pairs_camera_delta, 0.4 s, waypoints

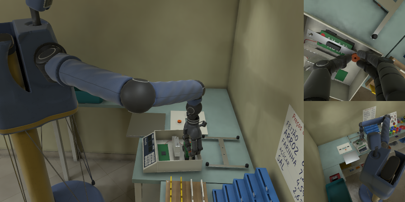R 204 258 1490, 1 87 49, 44 44 -78, 12, tips 0 -18 176, 15 16 177, -15 17 177. Base. Camera 1048, -1 -87 -49

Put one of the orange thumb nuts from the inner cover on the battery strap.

position x=+0 y=+3 z=+2 grip=-12 thumb thumb_x=+0 thumb_y=+10 thumb_z=-4 index index_x=+0 index_y=-7 index_z=-2 middle middle_x=+0 middle_y=-6 middle_z=-3 | base forward=+0 left=+0 turn_left=+0.0
